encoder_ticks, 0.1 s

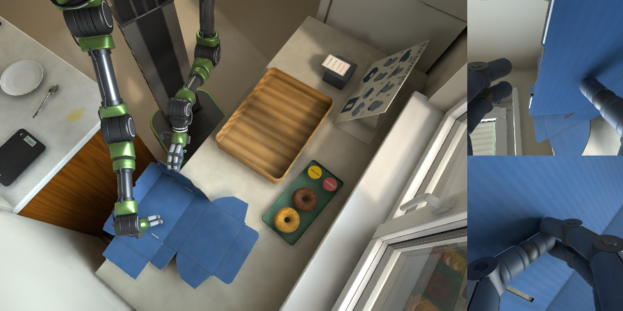R joints 27 42 41 -10 -87 -106, 611 -433 815, -1 54 -84, 21 83 52, 0, tips 0 0 142, 12 5 147, -12 8 146. L joints -50 10 99 -4 -74 7, 511 -250 967, 72 -66 -24, -18 16 -97, 61, tips 0 41 145, 12 -38 147, -12 -38 147. Torso joints 630. Base. Camera 999 -258 2120, -32 18 -93, 56 83 -3
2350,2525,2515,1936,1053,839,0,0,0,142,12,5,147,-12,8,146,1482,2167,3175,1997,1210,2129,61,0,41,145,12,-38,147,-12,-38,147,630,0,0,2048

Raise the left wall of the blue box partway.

2345,2535,2475,1928,1071,850,0,0,-2,143,12,1,145,-12,0,145,1465,2096,3278,1932,1163,2231,37,0,25,143,12,-25,145,-12,-25,145,629,0,0,2048
